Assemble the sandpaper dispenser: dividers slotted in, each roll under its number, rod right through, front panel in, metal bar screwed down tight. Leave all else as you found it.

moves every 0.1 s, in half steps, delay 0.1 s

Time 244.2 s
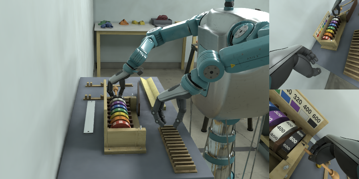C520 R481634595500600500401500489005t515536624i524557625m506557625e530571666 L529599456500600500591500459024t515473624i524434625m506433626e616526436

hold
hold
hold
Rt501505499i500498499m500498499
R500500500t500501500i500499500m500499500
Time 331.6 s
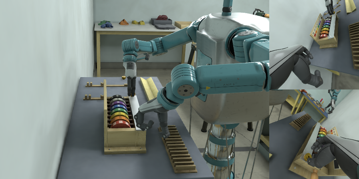C520 R499622583499600500499500400034t516526623i524575625m507575625e534585666 L515607450500600499578500437030t516485607i516422608m506456574e603550432

R509514504499476496500t512496501
R510514505499468498500t512495501
R508516506499464498500t511493501
R507516509501462498500t509492501
R505516511501462498500t508490501
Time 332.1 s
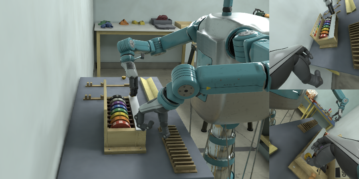C520 R500621583499600500527501404034t520526623i524575625m507575625e531584663 L515607450500600500578500437030t516485607i516422608m506456574e603550432

R503516512499462498500t506488502
R503516512499462498500t504486502
R501514510499466498500t501486502
R499502504499474498500t492499500
R501500502500482500500t490504499
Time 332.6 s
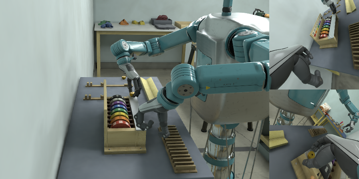C520 R500624586500600500555500417047t523513625i524575625m507575625e528584658 L515607450500600499578500437030t516485607i516422608m506456574e603550432

R500498500500490500500
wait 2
Rt499501500
hold
Rt500504500i500495500m499496500
Rt500504500
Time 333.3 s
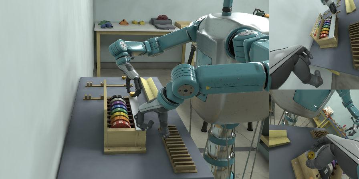C520 R500624586500600500559500419041t515519624i524575625m507575625e528583657 L515607450500600499578500437030t516485607i516422608m506456574e603550432

Rt500504500i500495500m500496500
Rt500504500i500495500m500496500
Ri500495500m500496500
Rt500504500i500495500m500496500
Rt500504500i500495500m500496500
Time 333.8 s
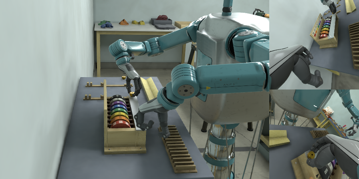C520 R500624586500600500559500419028t515524624i524566625m506569625e528583657 L515607450500600499578500437030t516485607i516422608m506456574e603550432

Rt500504500i500495500m500496500
Rt500504500i500495500m500496500
Rt500499500i499500500m500496500
Ri500501500m500496501
Rt500507498i499495498m500498499
Rt501520495i499488497m500493497
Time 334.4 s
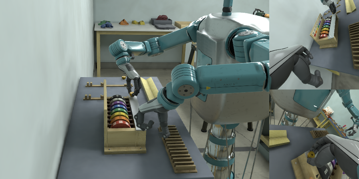C520 R500623585500600500559500419022t515526624i524563626m506563626e528583657 L515607450500600499578500437030t516485607i516422608m506456574e603550432

Rt502525492i498486496m499490495
hold
Rt502523492i497486495m499489495
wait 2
R500502500500540500500m500490496
R500502500500578500500e534506559
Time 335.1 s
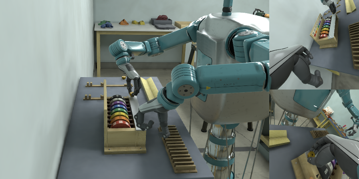C520 R500624586500600500557500418018t515529624i524562626m506562625e529584659 L515607450500600499578500437030t516485607i516422608m506456574e603550432

R498502501501594502500t503525491i498485495
R498502501500588500500t504528490i497484495m500488495
R498500501498558501500t505531488i497482494m500486494
Rt506532487i496482493m500485493
Rt505530488i496483493m499487494
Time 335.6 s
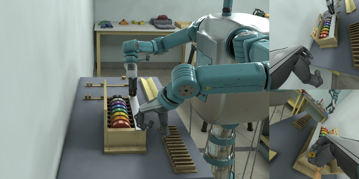C520 R500623586500600500493500400017t514529624i525561626m506563625e536585670 L515607450500600500578500437030t516485607i516422608m506456574e603550432

Rt505523492i496487495m499490496
Rt505525491i497486494m499489495
R498502501500510500500t505529488i497483493m500487494
R500502500500528500500t505531488i497482493
R500500500500530500500t505533487i496481493m499486494
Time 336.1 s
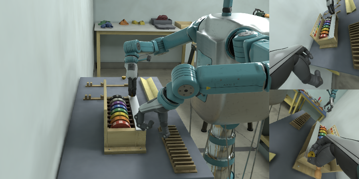C520 R500624586500600500488500401018t515529624i524561626m507562625e537585671 L515607450500600499578500437030t516485607i516422608m506456574e603550432

R500500500500516500500
Rt505530488i496483493m499487494
Rt504523492i497486495m500490496
hold
R498502501500504500500
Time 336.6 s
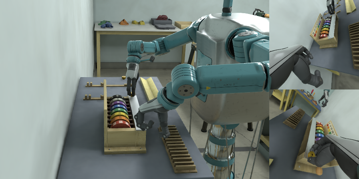C520 R500623586500600500477500403018t515529624i523562626m506563625e538585671 L515607450500600499578500437030t516485607i516422608m506456574e603550432

R498502501500520500500
R500502500500532500500t504525491i498485494
R500502500500524500500t504528489i498483494m499488495
R500502500500510500500t504530488i497482493
Rt505531487m499487494
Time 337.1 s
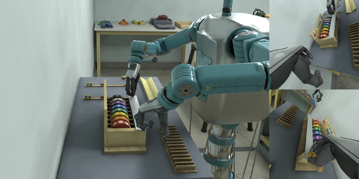C520 R500624586500600500461500408018t515529624i525561626m506563625e540586672 L515607450500600499578500437030t516485607i516422608m506456574e603550432

Rt505532486i496481492m499486493
hold
R498502501502524499500m500486494
R498502501502564499500
R498500501500572500500
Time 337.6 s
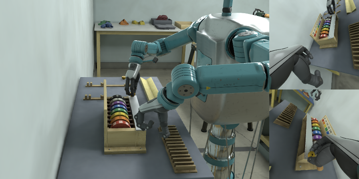C520 R500624586500600501450500413017t515529624i524562626m506562625e540588671 L515607450500600499578500437030t516485607i516422608m506456574e603550432

R500500500498542501500
Rt505529488i497482493m499488494
R500500500500502500500t504523492i497486495m499491496
Rt505525491i497485494m499490496
Rt505528489i496483493m499488495
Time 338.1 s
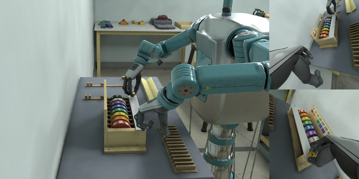C520 R500624585500600500429500430018t514529624i524561626m506563625e541590670 L515607450500600499578500437030t516485607i516422608m506456574e603550432

R498500501500508500500t506532486i496481492m500486494
R499502502502544499500m500486494
R499502502502576499500
R499500502500560500500
R497500505500526500500t512532487i497482493m499484493
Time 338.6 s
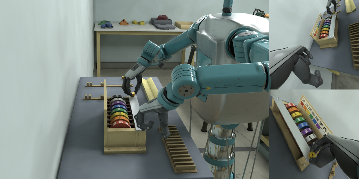C520 R501624585500600500409500459017t507530623i523560625m507564625e540595664 L515607449500600500578500437030t516485607i516422608m506456574e603550432

Rt516532487
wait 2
Rt509517495i498491497m498491497
Rt499500500i499500500m500499500
Rt500499500i500501500m500501500
Rt500498500i500502500m500501500
Rt501498500i500502500m500502500
Rt501498500i499503500m500502500
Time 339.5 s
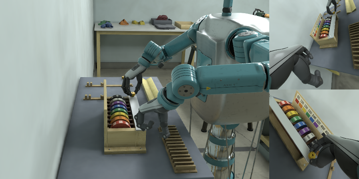C520 R501624585500600500408500462021t506528623i525562625m508567626e540596663 L515607450500600500578500437030t516485607i516422608m506456574e603550432

R497500505500502500500t504493500i499510499m500508499
Rt505493500i499512499m499507499
Rt506495501m499504500
Ri500504501
Rt503500501i500499501
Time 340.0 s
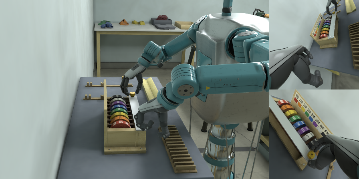C520 R500624586500600500407500463038t512521624i524575625m507574625e540596664 L515607450500600499578500437030t516485607i516422608m506456574e603550432

hold
hold
Rt501500500
hold
R500500500500494500500
R500502500500460500500
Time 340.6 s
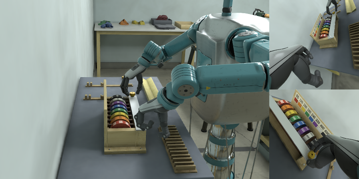C520 R500624586500600500407500462037t515521624i524573626m507573626e540595664 L515607450500600499578500437030t516485607i516422608m506456574e603550432

R500502500502422499500
R500500500500404500500
R500500500498400501500
R498498501498400501500
R498498501500402500500
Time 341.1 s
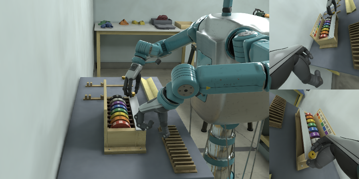C520 R500624586500600501457501410037t515521624i524573626m507573626e539586672 L515607450500600499578500437030t516485607i516422608m506456574e603550432

R498498501499402498500
R500500500499400498500
R501500498498400501500
R501498498498406501500
R500498500500440500500
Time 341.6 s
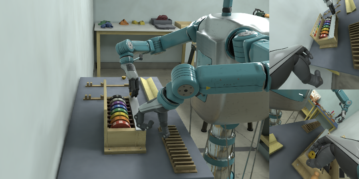C520 R500624586500600500544500410037t515521624i524573626m507573626e529582660 L515607450500600499578500437030t516485607i516422608m506456574e603550432

R500500500
hold
R500500500500500500500
hold
hold
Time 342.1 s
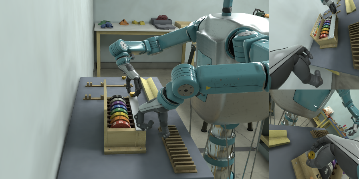C520 R500624586500600500559500419037t515521624i524573626m507573626e527582657 L515607450500600499578500437030t516485607i516422608m506456574e603550432

Rt500505500i500494500m500494500
hold
Rt500505500i500494500m500494500
Rt500505500i500494500m500494500
Rt500504500i500494500m500494500
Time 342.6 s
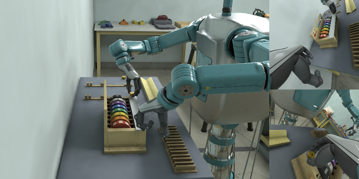C520 R500624586500600500559500419025t515526625i524566626m507566626e527582657 L515607450500600499578500437030t516485607i516422608m506456574e603550432

Rt500505500i500494500m500494500
Rt501506498i499496498m499496498
Rt502520493i498490496m499490495
Rt504533486i497484493m499485492
Rt505536484i497481493m499483491
hold
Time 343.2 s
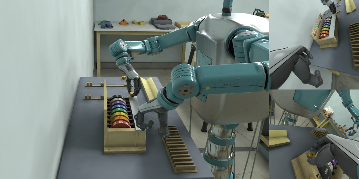C520 R500624586500600500559500419018t514530624i524562625m506563625e527582657 L515607450500600499578500437030t516485607i516422608m506456574e603550432

Rm499483492
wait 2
R500500500500534500500
R500500500500566500500
R500500500500580500500
R500500500500576500500
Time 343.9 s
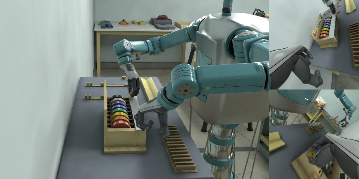C520 R500624586500600500525500403017t509530623i524561625m507564625e532583665 L515607450500600500578500437030t516485607i516422608m506456574e603550432

R498498499498550501500t512534485m498481491
R496498499
R494498500501504502500t517534485i497486494
hold
Rt518534484
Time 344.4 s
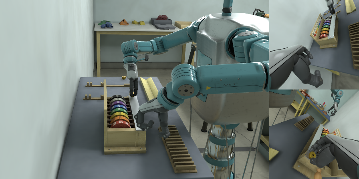C520 R501624586500600500504500400016t506531623i525559625m506564625e535584669 L515607450500600499578500437030t516485607i516422608m506456574e603550432

R494498500500512500500
R494498500500530500500t519535484i496486494m499480490
R496498499501532502500
R496498499501518502500t521535484i496485494
hold
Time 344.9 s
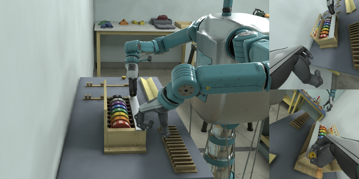C520 R501624586500600500489500401015t505531623i524558624m509564625e537584671 L515607450500600499578500437030t516485607i516422608m506456574e603550432

Rt523535483m496479489
hold
Rt516528490i497489496m498484493
R494498500t507510498i499496499m503494498
Rt499499500i499500500m504502501
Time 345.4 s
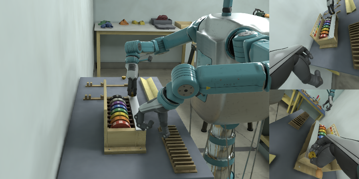C520 R501624586500600500489500401016t506531623i525559625m506564625e537584671 L515607450500600499578500437030t516485607i516422608m506456574e603550432

Rt500499500i499501500m502502500
Rt501498500i499502500m501502500
Rt502498500i500503500m501502500
Rt503494500i500507500m501505500
Rt507491501i499513500m500509500
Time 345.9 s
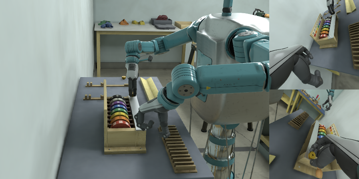C520 R501624585500600500487500401024t506527623i525563625m508568626e537584671 L515607450500600499578500437030t516485607i516422608m506456574e603550432

Rt507493501i499514500m499506500
Rt506497501i499507500m499502500
Rt504500501m499499500
Ri500498501
Rt502500500i500499500
Ri500499500
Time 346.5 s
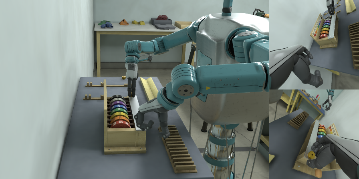C520 R500624586500600500487500401037t515521624i524573625m507573626e537584671 L515607450500600499578500437030t516485607i516422608m506456574e603550432

hold
hold
R501480502500502500500t500498500i500502500m499502500
R500460508e495476510
R496456537500508500500m500502500
R493464569500518500500
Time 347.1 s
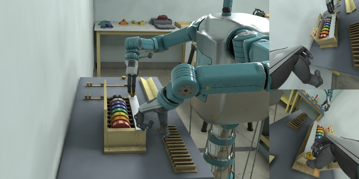C520 R500617589500600500485500401041t515519624i524575625m506575626e537580674 L515607450500600500578500437030t516485607i516422608m506456574e603550432

R490480595500524500500
R489494605500526500500
R490500609500526500500
R490500611501528498500
R488500612501528498500
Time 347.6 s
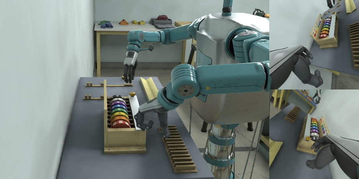C520 R497615616500600500462500408041t515519624i524575625m507575626e553572691 L515607450500600500578500437030t516485607i516422608m506456574e603550432

R486500610500528500500
R488500610500526500500
R488500610500526500500
R488500610500528500500
R488502610502528499500
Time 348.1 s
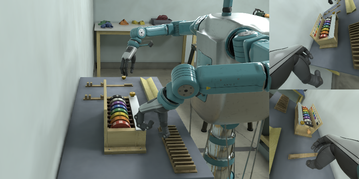C520 R493615645500600500440500420041t515519624i524575625m507575626e568560700 L515607450500600500578500437030t516485607i516422608m506456574e603550432

R488500612502528499500
R488500610500528500500
R488500610500528500500
R490500609500526500500
R488500610502526501500
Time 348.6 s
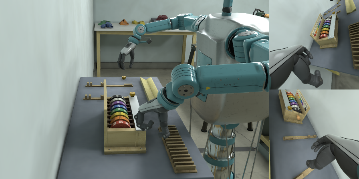C520 R490615675500600499422500438041t515519624i524575625m507575626e576552702 L515607450500600500578500437030t516485607i516422608m506456574e603550432

R488502612502528499500
R488500612500528500500
R488500610500528500500
R488500610502528499500
R489506605502526499500
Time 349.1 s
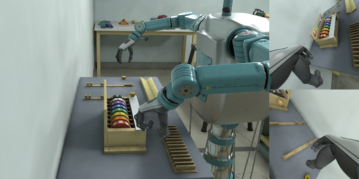C520 R487615704501600500408500460041t515519624i524575625m507575626e576552702 L515607450500600500578500437030t516485607i516422608m506456574e603550432

R491532592501522502500
R492562573501518502500
R495584541502512499500
R498590513e474538489
R500574500
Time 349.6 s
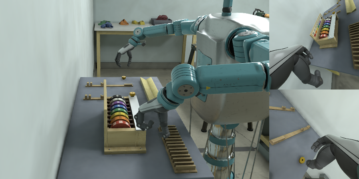C520 R485631720500600499404500473041t515519624i524575625m507575626e569563700 L515607450500600499578500437030t516485607i516422608m506456574e603550432

R498548501
R500526500
hold
hold
hold
hold
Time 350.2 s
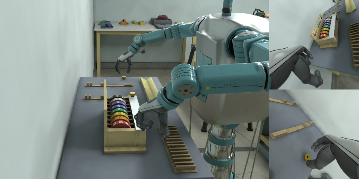C520 R485637720500600500404500473041t515519624i524575625m507575626e567566698 L515607450500600499578500437030t516485607i516422608m506456574e603550432

R500512500
R502522501
R502526499
R500524500
R500524500
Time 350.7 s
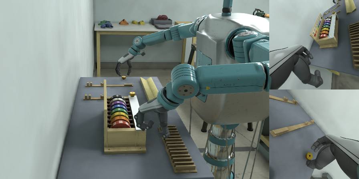C520 R485642720500600500404500473041t515519624i524575625m507575626e566569697 L515607450500600499578500437030t516485607i516422608m506456574e603550432

R500520500
hold
R500504500
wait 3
Rt500505500i500495500m500494500
hold
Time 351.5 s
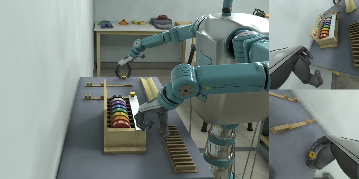C520 R485645720500600500404500473041t515519624i524575625m507575626e565571696 L515607450500600499578500437030t516485607i516422608m506456574e603550432

Ri500495500
Rt500504500i500495500m500494499
Rt500503500i500495500m500494500
Rt500503500i500495500
Rt500504500i500495500m500495500
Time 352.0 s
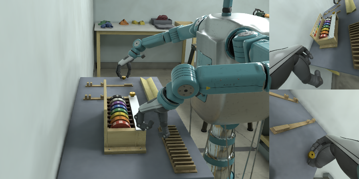C520 R485645720500600500404500473025t515525624i524566625m507565625e565571696 L515607450500600499578500437030t516485607i516422608m506456574e603550432

Rt500504500i500495500m500494500
Rt500499500i500495500m500499500
Rt500502500i499499500m500498499
Rt501507498i499499499m499497498
Rt501512498i499498499m499496498
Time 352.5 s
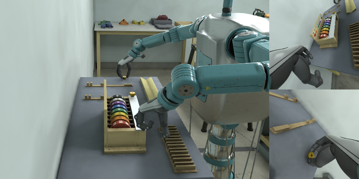C520 R485645720500600500404500473022t515525625i524562626m507562626e565571696 L515607450500600499578500437030t516485607i516422608m506456574e603550432

Rt501509498
Ri500496499
hold
hold
R500478500
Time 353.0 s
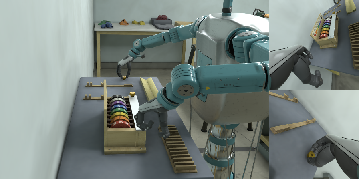C520 R485645720500600500404500473020t516527624i524563625m506562625e565571696 L515607450500600499578500437030t516485607i516422608m506456574e603550432

R500454500
R500426500
R499406498t499508498i499496499m500495499
R500392500t499509498
R500392494500498500500t499510498i499495499m500494498
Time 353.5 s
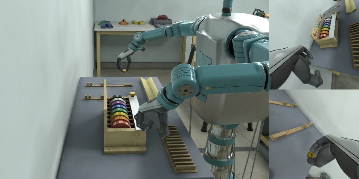C520 R485628720500600500404500473020t515527624i524563625m506562626e570560700 L515607450500600499578500437030t516485607i516422608m506456574e603550432

R503410468500492500500t500511497
R507432436500486500500
R510464410500482500500
R511488395498478501500i499495498
R512500388498476499500
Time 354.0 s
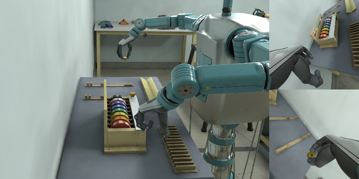C520 R487610705500600501407500462020t515528624i524562626m506562626e578550703 L515607450500600499578500437030t516485607i516422608m506456574e603550432

R512500388498476501500
R512500388498478501500
R512500388500478500500
R512502388500476500500
R510500389498476499500
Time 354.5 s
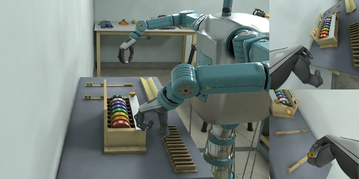C520 R490610675500600501417500444020t515528624i524562625m506562626e578550703 L515607450500600499578500437030t516485607i516422608m506456574e603550432

R510500389498476499500
R512500388500476500500
R512500390500478500500
R512498388498478501500e456536485
R510498389498476501500
